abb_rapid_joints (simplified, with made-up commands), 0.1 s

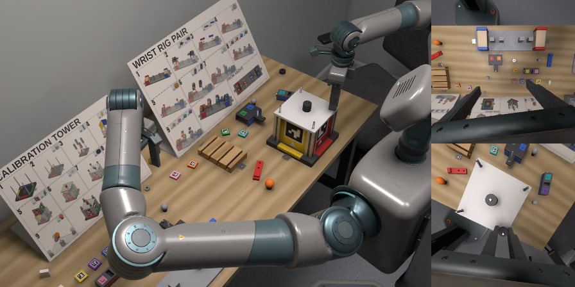R joints 112 58 -98 132 105 -90 -133, 439 -272 160, 0 0 -100, 45 -89 0, 25. L joints 123 62 -103 102 108 -102 56, 541 419 258, 0 0 -100, -29 96 0, 128. Torso joints 606. Base. Camera -248 848 1275, 53 -46 -71, -68 -73 -3
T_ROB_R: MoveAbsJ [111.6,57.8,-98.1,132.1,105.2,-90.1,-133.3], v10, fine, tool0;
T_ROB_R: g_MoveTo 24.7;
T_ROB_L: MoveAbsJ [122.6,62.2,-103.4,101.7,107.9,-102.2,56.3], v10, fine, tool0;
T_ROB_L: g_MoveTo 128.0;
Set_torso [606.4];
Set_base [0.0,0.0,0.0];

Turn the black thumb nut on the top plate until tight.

T_ROB_R: MoveAbsJ [113.1,57.6,-100.1,132.1,105.4,-89.0,-99.9], v80, fine, tool0;
T_ROB_R: g_MoveTo 13.2;
Set_base [-0.2,0.1,0.0];
